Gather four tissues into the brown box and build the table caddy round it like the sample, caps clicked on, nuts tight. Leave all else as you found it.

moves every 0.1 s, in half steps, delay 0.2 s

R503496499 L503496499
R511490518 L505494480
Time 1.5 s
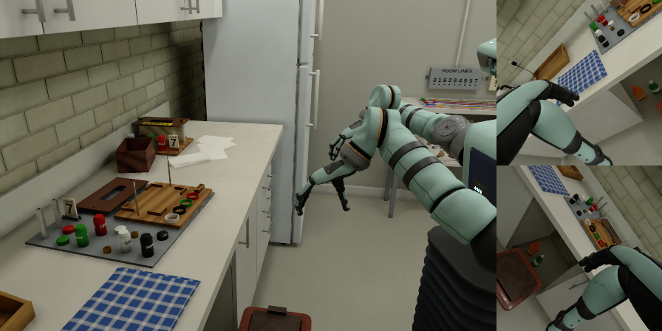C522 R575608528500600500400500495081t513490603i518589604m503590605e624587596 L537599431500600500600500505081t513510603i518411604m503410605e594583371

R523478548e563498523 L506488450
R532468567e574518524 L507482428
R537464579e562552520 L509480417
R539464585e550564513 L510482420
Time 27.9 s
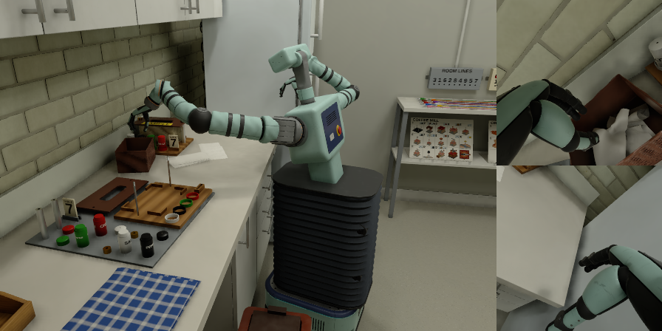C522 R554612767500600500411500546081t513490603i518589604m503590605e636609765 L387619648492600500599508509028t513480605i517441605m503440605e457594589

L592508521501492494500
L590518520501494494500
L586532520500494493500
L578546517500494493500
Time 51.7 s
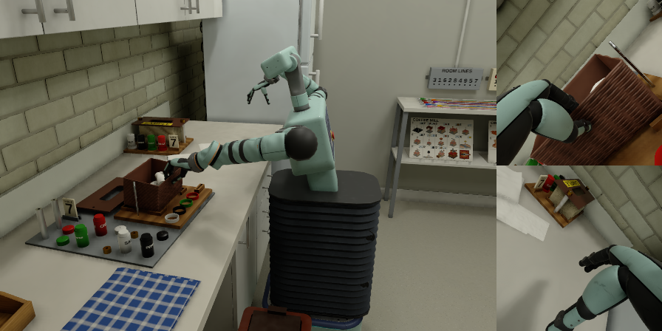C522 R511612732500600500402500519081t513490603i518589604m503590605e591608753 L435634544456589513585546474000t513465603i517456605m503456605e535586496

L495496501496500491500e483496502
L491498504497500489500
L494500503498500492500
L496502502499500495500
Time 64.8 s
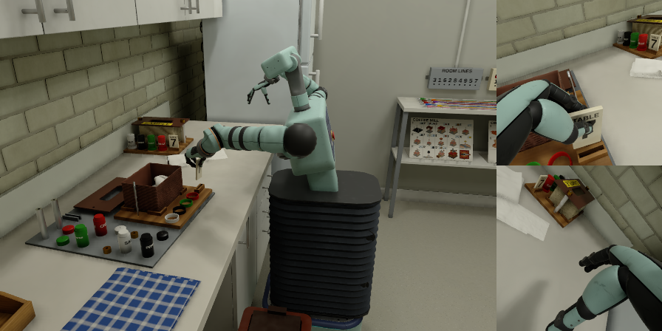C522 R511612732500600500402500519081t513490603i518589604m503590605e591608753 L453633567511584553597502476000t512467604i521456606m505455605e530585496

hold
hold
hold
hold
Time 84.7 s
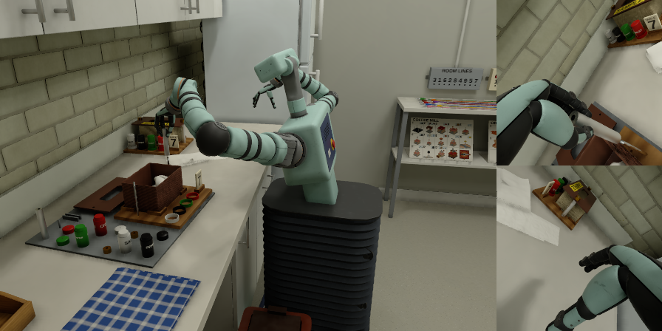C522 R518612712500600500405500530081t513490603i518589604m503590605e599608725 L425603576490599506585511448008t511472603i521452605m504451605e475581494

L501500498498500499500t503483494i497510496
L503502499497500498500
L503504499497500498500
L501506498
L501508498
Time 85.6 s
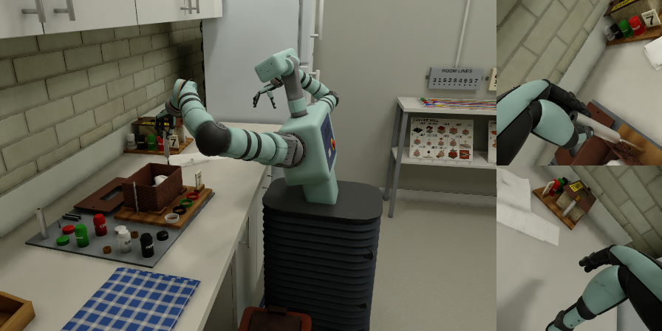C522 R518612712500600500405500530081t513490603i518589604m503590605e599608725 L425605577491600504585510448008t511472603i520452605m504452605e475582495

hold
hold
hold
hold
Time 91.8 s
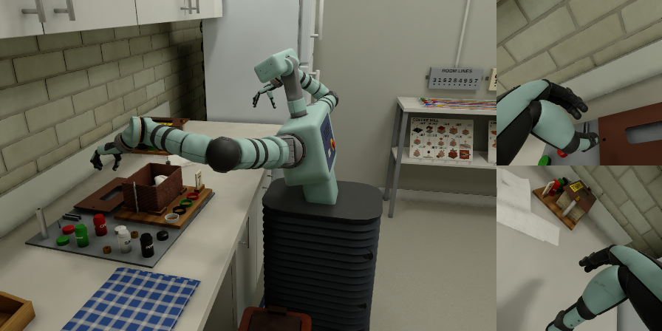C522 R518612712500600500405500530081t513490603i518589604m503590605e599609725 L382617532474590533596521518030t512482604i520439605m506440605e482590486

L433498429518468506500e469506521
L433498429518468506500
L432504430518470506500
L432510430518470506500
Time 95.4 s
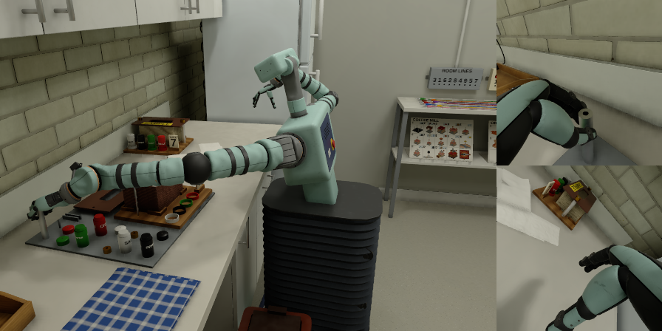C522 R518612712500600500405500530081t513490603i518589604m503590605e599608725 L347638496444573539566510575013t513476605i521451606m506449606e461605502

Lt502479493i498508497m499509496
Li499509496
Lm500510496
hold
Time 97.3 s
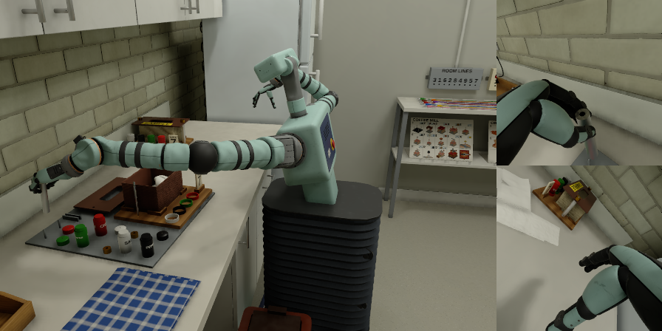C522 R518612712500600500405500530081t513490603i518589604m503590605e599608725 L355613500448574544573510568010t513473604i521452605m506450605e470592495

L578444529500518500500
L585458533503518499500
L589474533503518499500t501481492i498507497
L593486535500520500500
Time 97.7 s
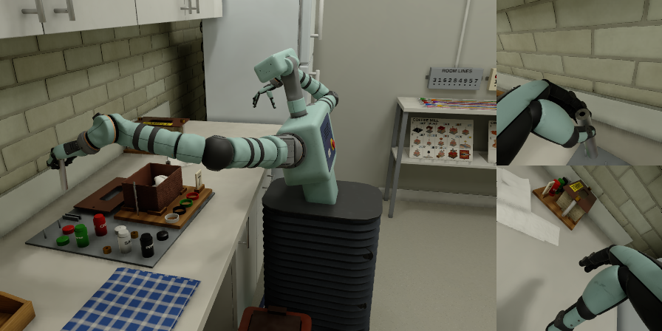C522 R518612712500600500405500530081t513490603i518589604m503590605e599608725 L370600506454574550581511558010t513473604i521452605m506450605e483588486

L593494538500520500500
L593498538501518498500
L593504535501518498500
L588510535501520498500
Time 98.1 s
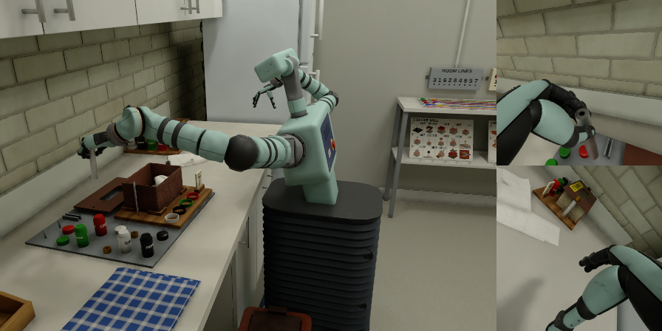C522 R518612712500600500405500530081t513490603i518589604m503590605e599608725 L390598514461573555588512547009t513472604i520451605m506450605e500585478

L572518528501520498500e549504487
L552522519501516498500
L528514512501510498500
L510504503
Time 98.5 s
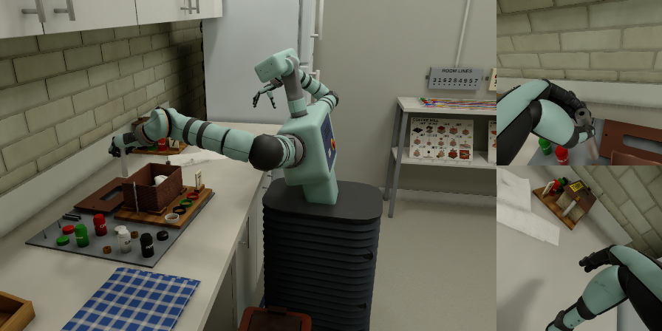C522 R518612712500600500405500530081t513490603i518589604m503590605e599608725 L408601521468573560593511535009t513472604i520451605m506450605e512585475

hold
hold
L502496501492502498500t500482494i498508498m499511495
L501496503484502495500
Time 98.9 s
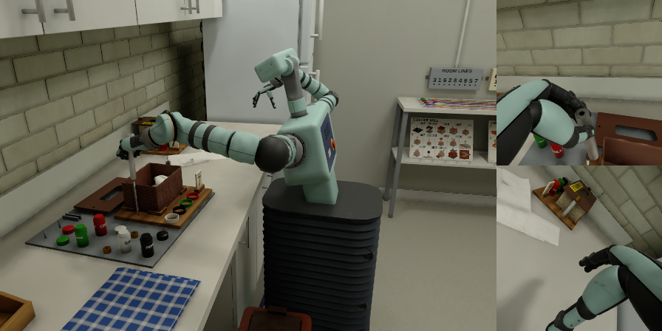C522 R518612712500600500405500530081t513490603i518589604m503590605e599608725 L410603522471573561594510532009t513472604i520451605m506450605e513585475

L500496504481500493500
L500496504482500494500
L500496500489500496500
L501496498
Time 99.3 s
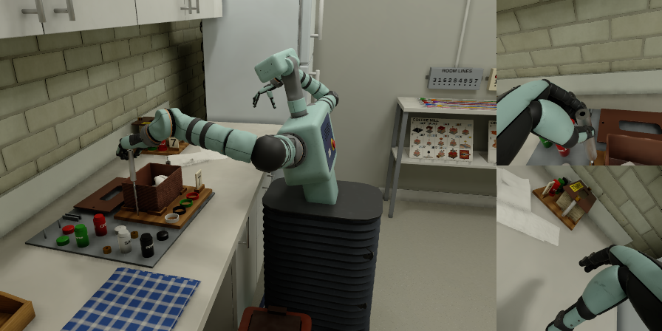C522 R518612712500600500405500530081t513490603i518589604m503590605e599608725 L409603523474581553595510530010t512473604i520451605m505450605e509585476

L503496499
hold
L503496499502500501500
L502498501504500500500
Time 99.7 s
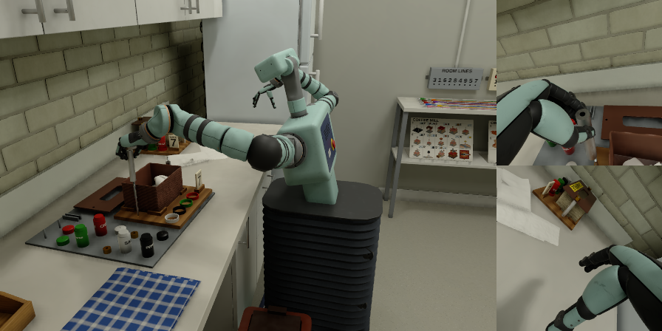C522 R518612712500600500405500530081t513490603i518589604m503590605e599608725 L409603522475583550595510530010t512473604i520452605m505450605e509585476

L500498500508500498500
L501500498
L503502499
L503502499
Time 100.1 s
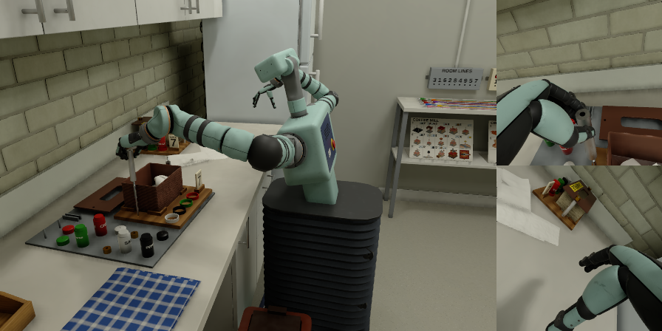C522 R518612712500600500405500530081t513490603i518589604m503590605e599608725 L409603523476581553595508530010t512473604i520452605m505450605e509585476

L503502499
L503504499
L503506499
L503508499
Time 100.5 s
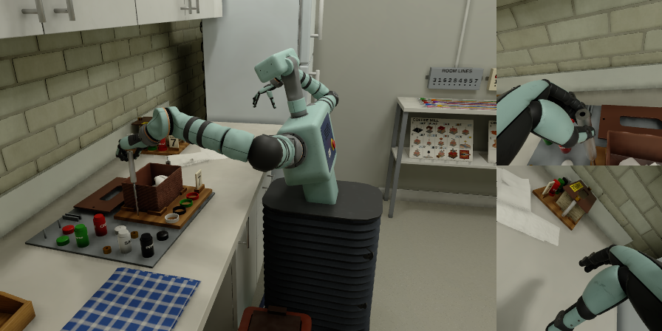C522 R518612712500600500405500530081t513490603i518589604m503590605e599608725 L409604523476581553595508530010t512473604i520452605m505450605e509585476

L503508499
hold
hold
hold
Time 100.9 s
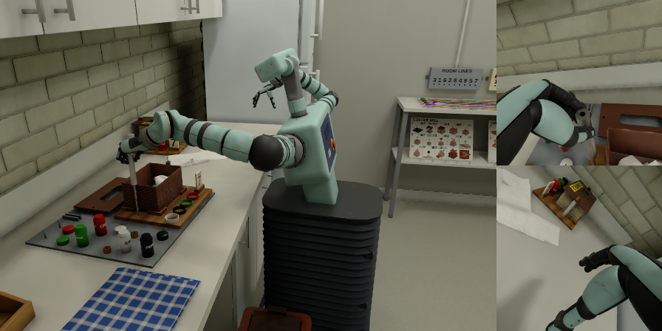C522 R518612712500600500405500530081t513490603i518589604m503590605e599608725 L409606523476581553595508530010t512473604i520452605m505450605e509585476

hold
hold
L501498498
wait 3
L502522501
L502548501
L503560499
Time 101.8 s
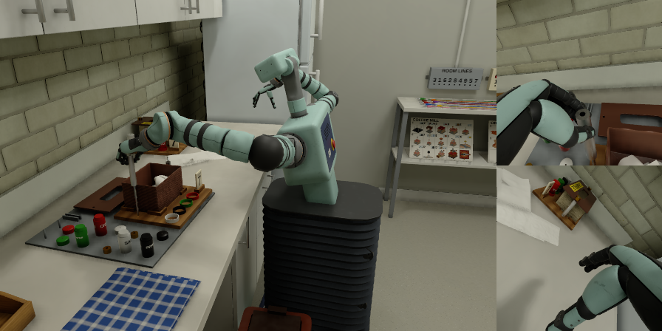C522 R518612712500600500405500530081t513490603i518589604m503590605e599608725 L409607522476581553595508530010t512473604i520452605m505450605e510585476

L503564499
L503566499
L503564499
L503556499
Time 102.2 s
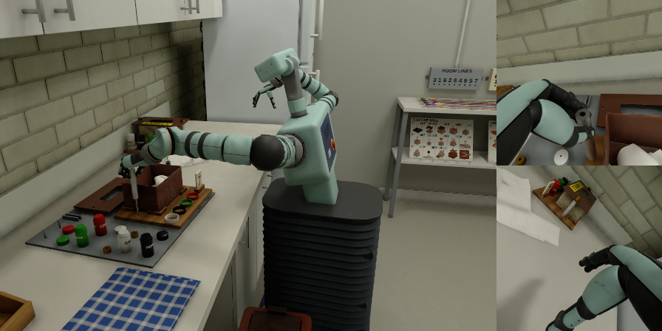C522 R518612712500600500405500530081t513490603i518589604m503590605e599608725 L409622522476581553595508530010t512473604i520452605m505450605e510584476

L503544499
L503522499
L503504499
hold
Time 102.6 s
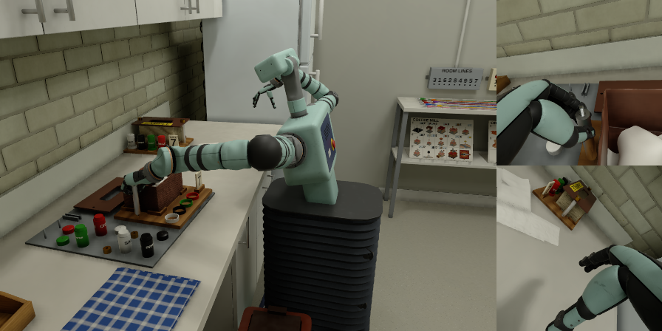C522 R518612712500600500405500530081t513490603i518589604m503590605e599608725 L409634522476581553595508530010t512473604i520452605m505450605e508585476

hold
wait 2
Lt500490497i499503499m500506498
Lt499500500i500501500m500501500
Lt500501500i500499500m500499500
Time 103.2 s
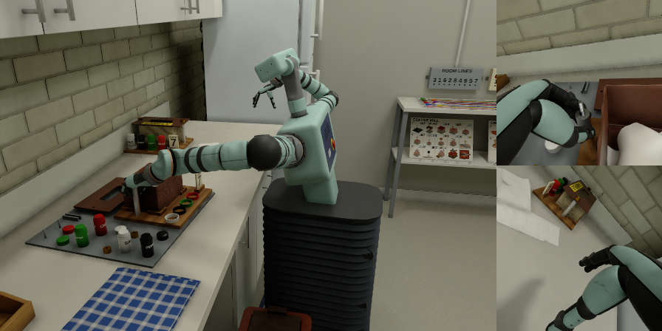C522 R518612712500600500405500530081t513490603i518589604m503590605e599608725 L409634522476581553595508530010t512473604i520451605m505450605e508585476

Lt500501500i500498500m500498500
Lt500501500i500498500m500498500
Lt500502500i500497500m500497500
Lt500506500i500493500m500495500
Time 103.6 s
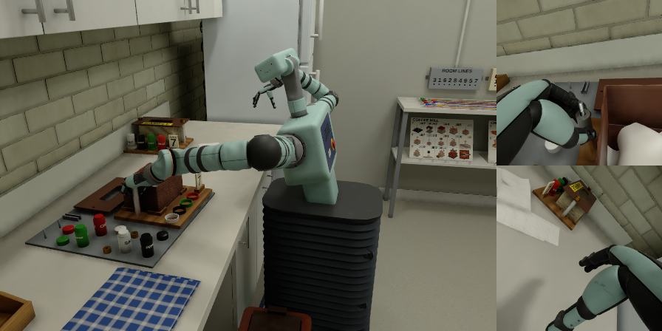C522 R518612712500600500405500530081t513490603i518589604m503590605e599608725 L409634522476581553595508530014t512475605i520449606m505448606e508585476

Lt500504500
hold
Lt501500500
hold
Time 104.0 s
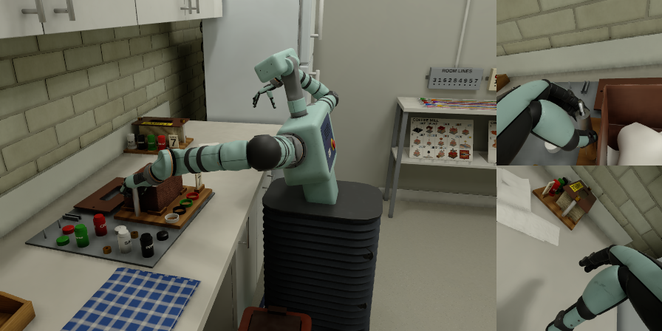C522 R518612712500600500405500530081t513490603i518589604m503590605e599608725 L409634522476581553595508530024t512479605i520443606m505443606e508585476

hold
L502486501
L502466501e504506498
L501448498
L501438498
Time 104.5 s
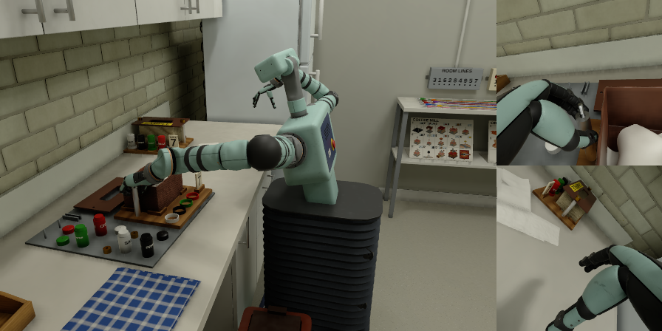C522 R518612712500600500405500530081t513490603i518589604m503590605e599608725 L409631523476581553595508530024t513479605i520442606m505442606e509585476

L503450499
L503476499
hold
hold
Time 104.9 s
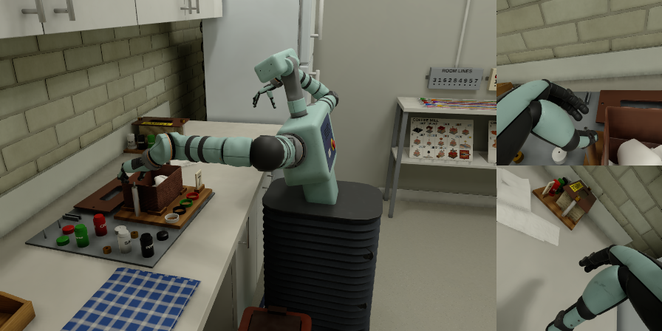C522 R518612712500600500405500530081t513490603i518589604m503590605e599608725 L409621522476581553595508530024t513479605i520442606m505442606e510585476

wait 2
L480496523491508499500t500505500i500496500m500495500
L453494549480516498500t500510500i500490500m500490500
L437496565478520499500t500515500i500485500m500485500
L431496571478520499500t500515500i500485500m500485500
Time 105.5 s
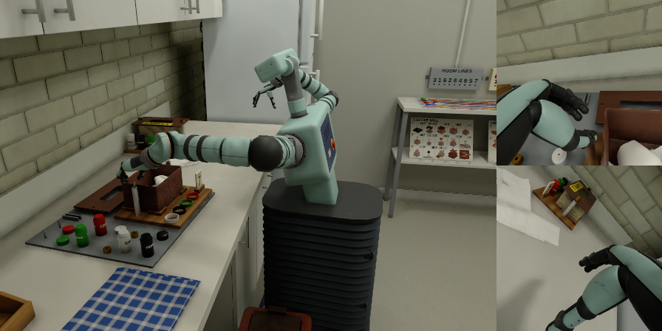C522 R518612712500600500405500530081t513490603i518589604m503590605e599608725 L406621526479584550596509526029t513481605i520440606m505440606e501586478

L430494573478520499500m500490499
L432496574477520500500e399512562
L433504572477520500500
L434512570475520499500
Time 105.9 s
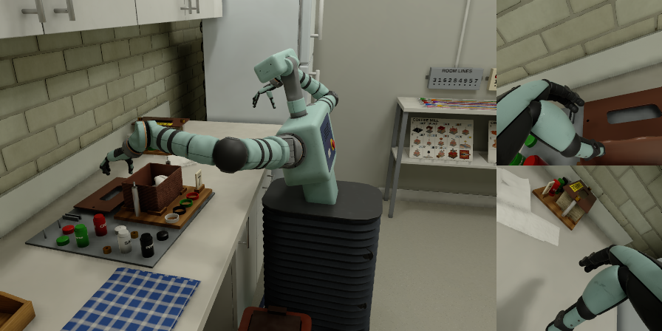C522 R517612712500600500405500530081t513490603i518589604m503590605e599609725 L390622541488592538599509508060t513497605i520424606m505424606e479589488

L436530567477520500500
L441548561477520500500
L451564552477520500500
L459572543477520500500
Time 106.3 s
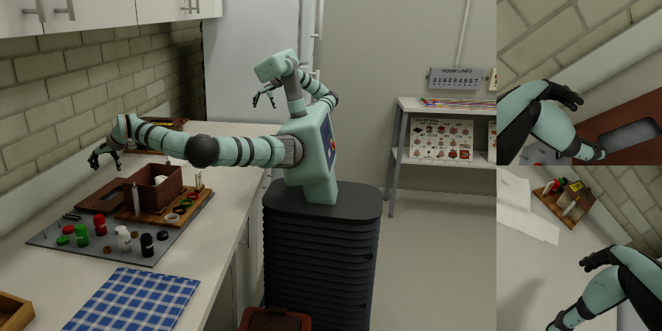C522 R518612712500600500405500530081t513490603i518589604m503590605e599609725 L375627556495597522599507491063t513498605i520423606m505423605e461593505

L468566535477520500500
L479552525479518500500
L488528512487512499500
L499506502495504501500
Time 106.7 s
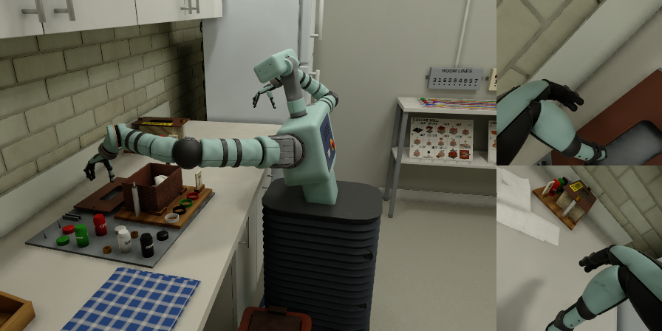C522 R518612712500600500405500530081t513490603i518589604m503590605e599609725 L367643565499600505597502474063t513498605i520423606m505423605e453601519

hold
hold
L501498498
hold
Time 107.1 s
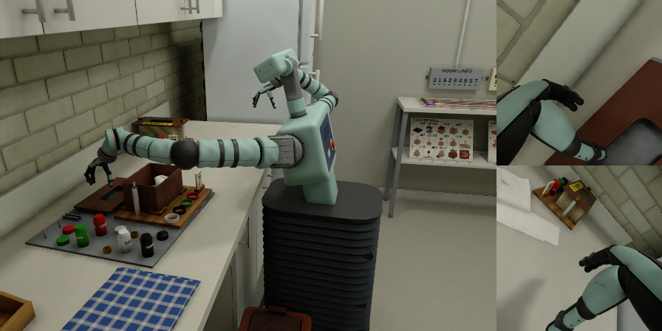C522 R518612712500600500405500530081t513490603i518589604m503590605e599609725 L366645565499600500596501471063t513498605i520423606m505423605e452601520

L500506500
L503520499
L503530499
L501532498
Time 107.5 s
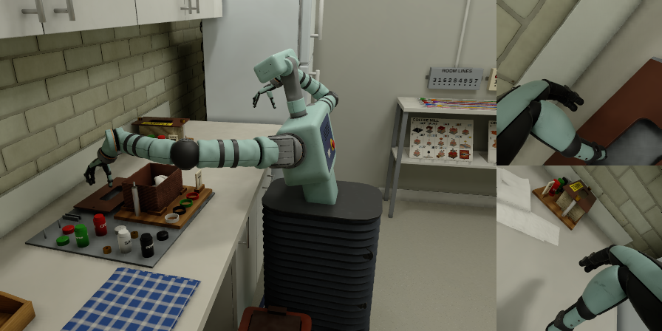C522 R518612712500600500405500530081t513490603i518589604m503590605e599609725 L365647566499600500596502471063t513498605i520423606m505423605e452602520

L502526497
hold
L503498499
Le498494508
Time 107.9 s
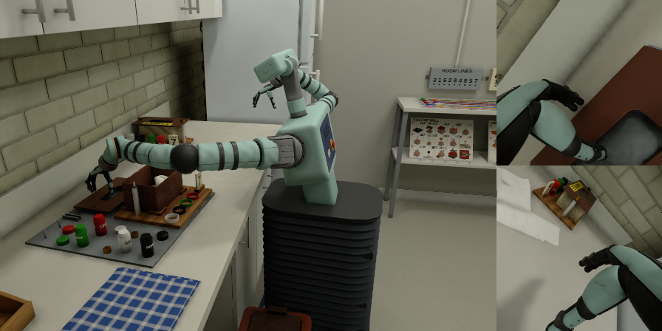C522 R518612712500600500405500530081t513490603i518589604m503590605e599609725 L365653566499600500596501471063t513498605i520423606m505423605e452605520

Lt500495500i500504500m500506500
Lt500490500i500510500m500511500
Lt500489500i500510500m500512500
Lt500490500i500510500m500507500
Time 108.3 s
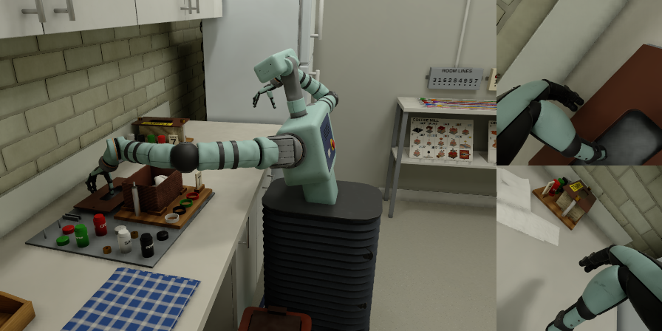C522 R518612712500600500405500530081t513490603i518589604m503590605e599609725 L365653566499600500596502471058t513496605i520425606m505426605e452604520

Lt500502500i500500499m500501500
Lt501486498i499506499m500507498
Lt502470493i499513497m499514496
Lt503459487i498519496m499519494
Lt503461488i498519496
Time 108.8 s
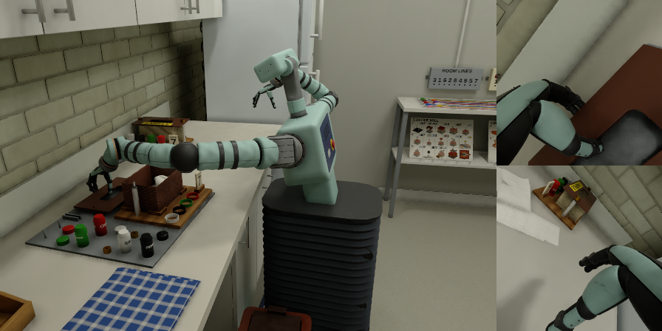C522 R518612712500600500405500530081t513490603i518589604m503590605e599609725 L365653566499600500596501471044t513490605i520433605m505433605e452604520

Lt504460486i498522495m500522493
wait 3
L503472499
L503446499
L504426498t503461487i498521496
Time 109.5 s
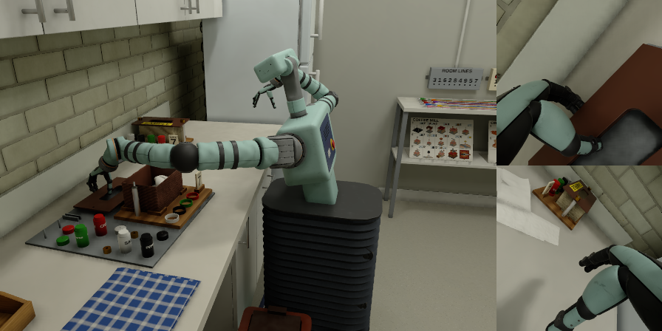C522 R518612712500600500405500530081t513490603i518589604m503590605e599609725 L365651566499600501596502471044t513489605i520433605m506433605e452603520

L504412498t503462488i498520496m498521494
L505404499t503463488m498520494
L511402497499500497500t503465489i498518496m499519494
L528410491t502466490i499518497m499518495
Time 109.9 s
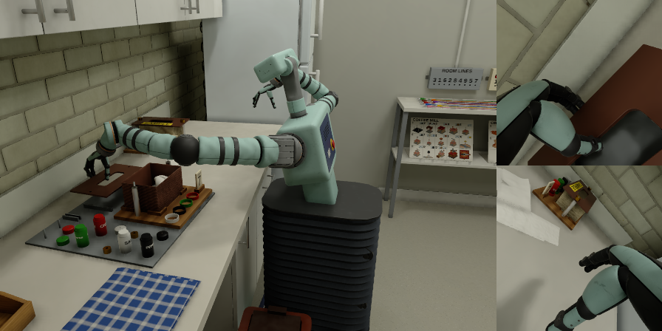C522 R518612712500600500405500530081t513490603i518589604m503590605e599609725 L366633565498600501596502471044t513489605i520433605m505433605e453596521

L548422484t502467491i499517497
L570444476e533468443
L584466470m500517495e545472431
L592484470
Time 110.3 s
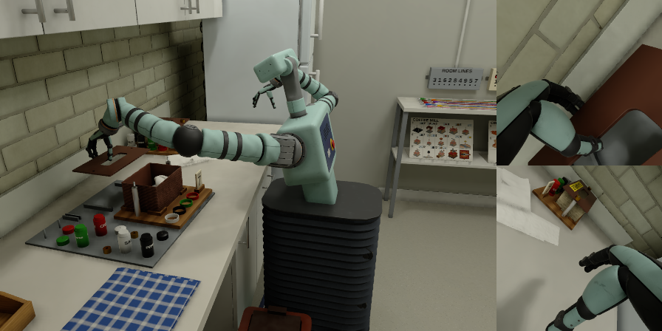C522 R518612712500600500405500530081t513490603i518589604m503590605e599608725 L375617563499600500596501471044t513490605i520433605m505433605e458588513

L593498471
L592502470
L589508471500500496500t502465490i498518497m500518495
L570518478
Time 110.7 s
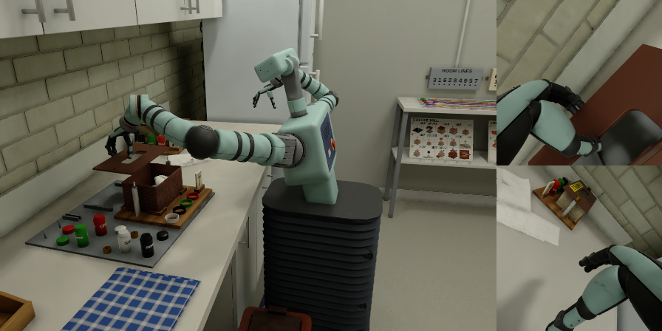C522 R518612712500600500405500530081t513490603i518589604m503590605e599608725 L395616556498600500596502471044t513490605i520433605m505433605e470585497

L547526486
L525518493
L508504498
L503498499
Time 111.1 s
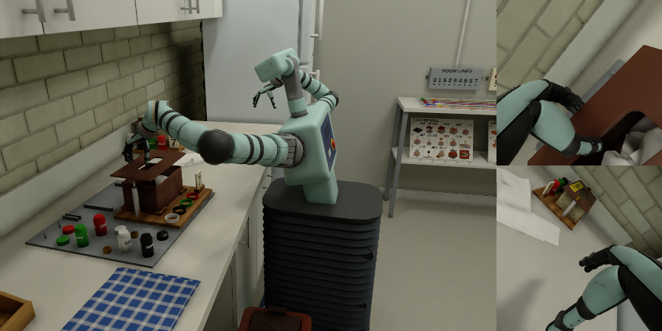C522 R518612712500600500405500530081t513490603i518589604m503590605e599608725 L406620553499600500596501471044t513490605i520433605m506433605e478586490

hold
hold
L503498499
L501502498
L501506498
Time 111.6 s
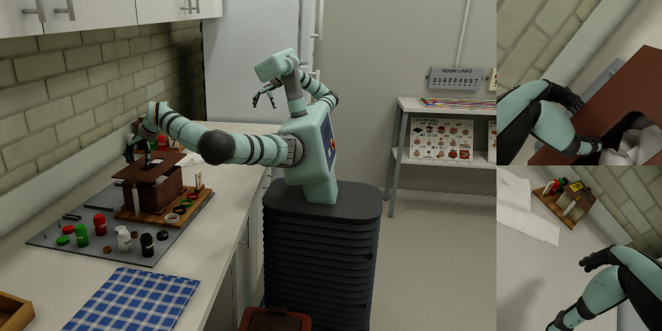C522 R518612712500600500405500530081t513490603i518589604m503590605e599608725 L406621553500600500596500471044t513490605i520433605m506433605e478586490

L501508498
L503506499
L503506499
hold
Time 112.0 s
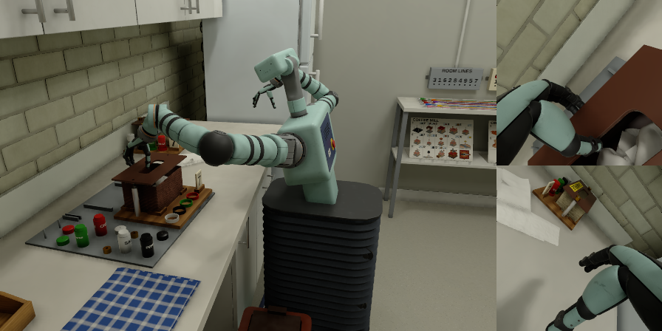C522 R518612712500600500405500530081t513490603i518589604m503590605e599608725 L406623553500600500596500471044t513490605i520433605m506433605e478586490

hold
hold
L503512499
L504524498
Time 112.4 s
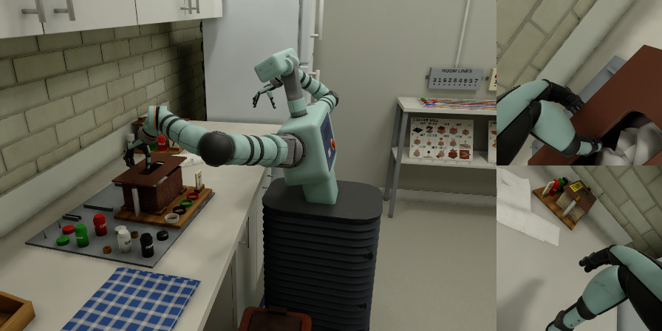C522 R518612712500600500405500530081t513490603i518589604m503590605e599608725 L406624553500600500596500471044t513490605i520433605m506433605e478586490

L502516497
L503502499t503466491i499517497
hold
hold
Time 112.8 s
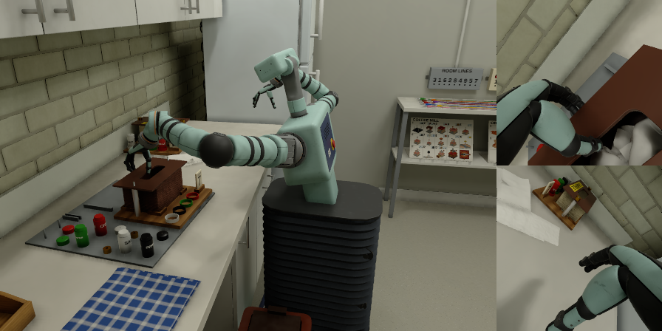C522 R518612712500600500405500530081t513490603i518589604m503590605e599608725 L406628553500600501596500471044t513490605i520433606m506433605e478587490

L501498498502500501500t502474494i499513498m499514496
Lt500491499i500504499m499505499
Lt500501500i500499500m500499500
Lt500501500i500498500
